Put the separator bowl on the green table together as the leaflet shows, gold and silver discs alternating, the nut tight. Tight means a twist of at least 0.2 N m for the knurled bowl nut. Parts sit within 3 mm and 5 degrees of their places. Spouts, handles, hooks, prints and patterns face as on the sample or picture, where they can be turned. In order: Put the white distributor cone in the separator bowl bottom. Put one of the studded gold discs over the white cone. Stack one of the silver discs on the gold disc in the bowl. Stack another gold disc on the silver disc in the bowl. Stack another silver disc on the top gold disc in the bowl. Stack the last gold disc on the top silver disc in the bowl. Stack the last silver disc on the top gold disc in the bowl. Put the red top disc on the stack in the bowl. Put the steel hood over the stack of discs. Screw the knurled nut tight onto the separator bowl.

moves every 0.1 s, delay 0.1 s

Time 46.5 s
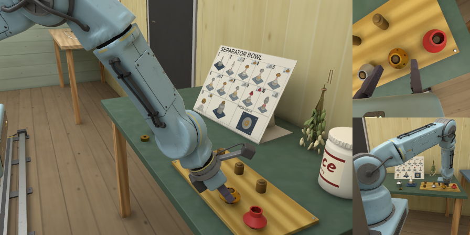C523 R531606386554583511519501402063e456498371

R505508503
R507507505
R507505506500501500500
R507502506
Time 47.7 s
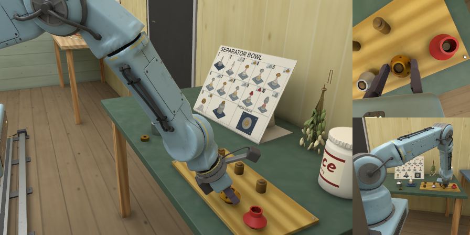C523 R535609389554583511518501402047e458501375

hold
hold
R500500500499500500490
hold
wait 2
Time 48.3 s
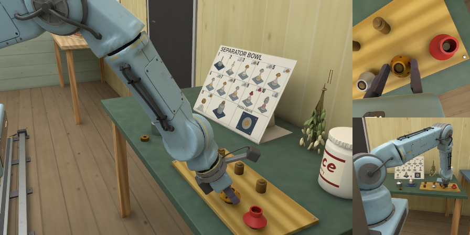C523 R535609389554583510518500402046e458501376

hold
R500494500
R499485502
R498471509
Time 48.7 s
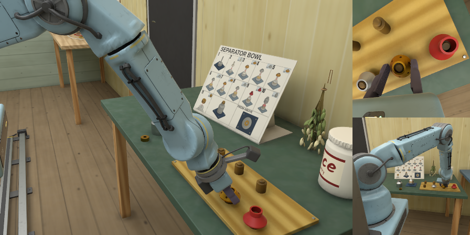C523 R535607389554583510518500402046e457498376

R495463517
R492461528
R490465537
R489472544500500500500
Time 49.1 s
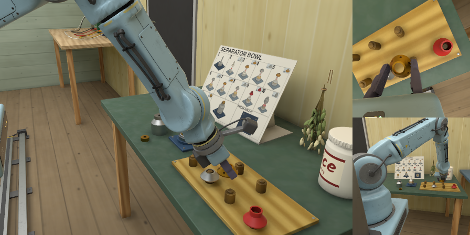C523 R532592398554583510518500402046e453484387

R488478547
R487484549
R486487551
R486492551
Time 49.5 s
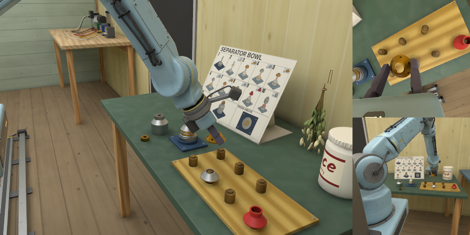C523 R527583419554583510518500402046e449475405

R487494552
R487498552
R486500553
R486503552
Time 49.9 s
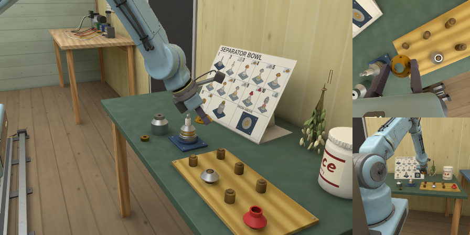C523 R521581441554583510518500402046e444473426

R486506551
R487511549
R489515543
R492515529
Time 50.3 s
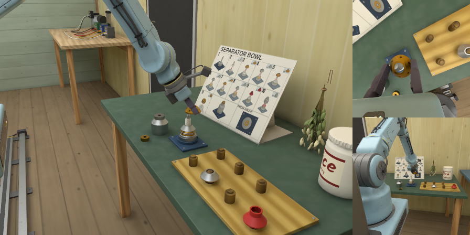C523 R515585463554583510518500402046e439477446

R496512514
R499507505
R500503501501499500500
hold
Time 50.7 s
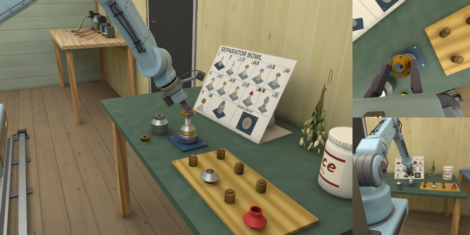C523 R513589469554583510518500402046e439480448

R500500499
hold
hold
hold
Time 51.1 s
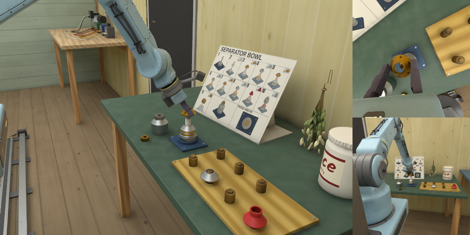C523 R513589469554583511519500402046e440480447

R500507500
R500515500
R500521500
R499522501
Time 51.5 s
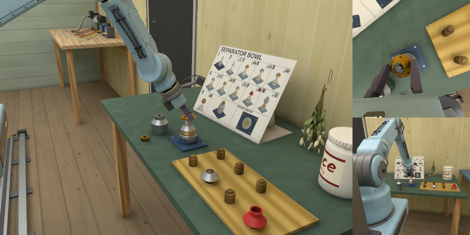C523 R513595469554583511519500402046e443484446

R500521500
R501517500500501500512
R500509501
hold
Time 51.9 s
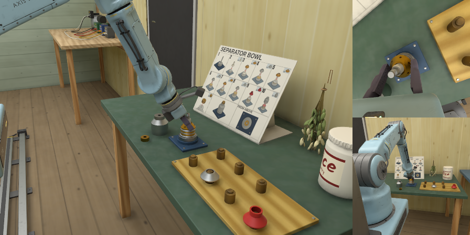C523 R513602469554583510518500402056e446489446

hold
hold
hold
hold
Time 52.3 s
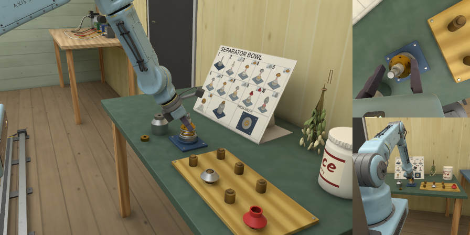C523 R513602469554583510518500402058e446489446

hold
hold
R495498496
R489495491e503490484
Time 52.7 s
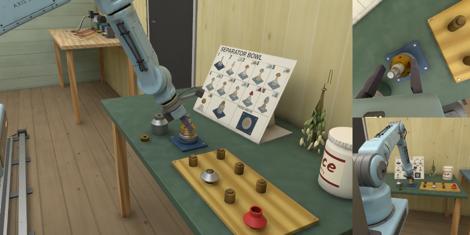C523 R512601468554583510518500402058e446488445

R484492482e506485470
R483490473500500500505e506482462
R488491461
R496495453
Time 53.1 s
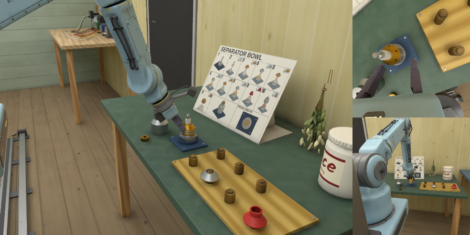C523 R506597457555583510518500402064e449481429

R504499449
R510501448
R514503449
R516506450500500501500
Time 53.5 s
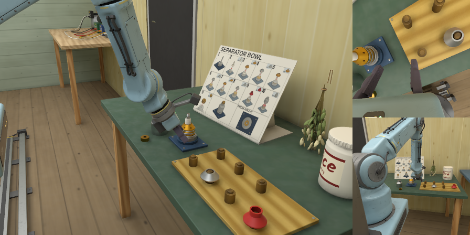C523 R509598435554583510518500402063e453481409

R518507450
R520509452
R520511456
R518512460
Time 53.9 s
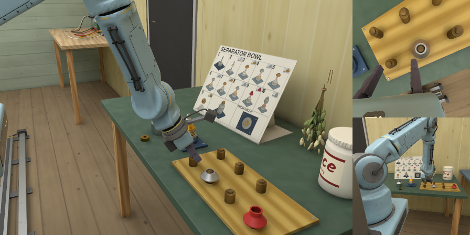C523 R518601414554584510518501402063e455486391

R512511472
R507510485
R504506494
hold
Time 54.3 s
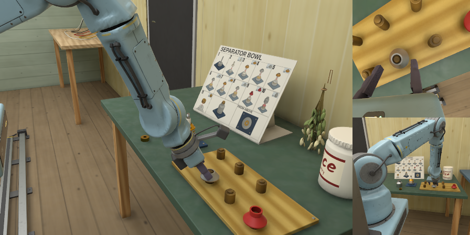C523 R522606406554584511518501402063e457492384

R500499500
hold
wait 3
R501504500
R502508501
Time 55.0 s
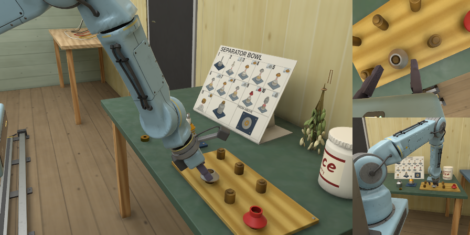C523 R522605406554584511518501402063e457492384

R504509503
R506507505
R507505506
R507502507499499500500
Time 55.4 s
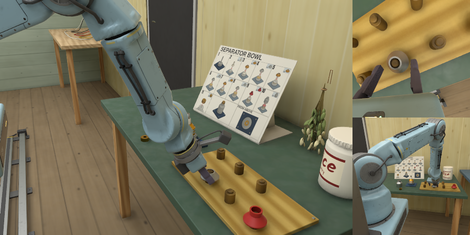C523 R524609408554584510518501402063e459495386

hold
R501500501500500500500
hold
R500500500500500500478
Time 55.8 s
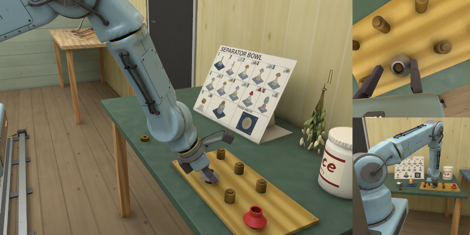C523 R525609409554584510518500402063e459496388

hold
hold
hold
hold
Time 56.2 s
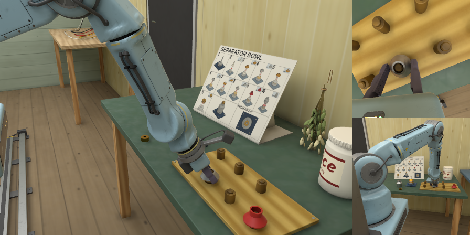C523 R525609409554584510519500402047e459496388

hold
hold
R500500500500500500490
hold
hold
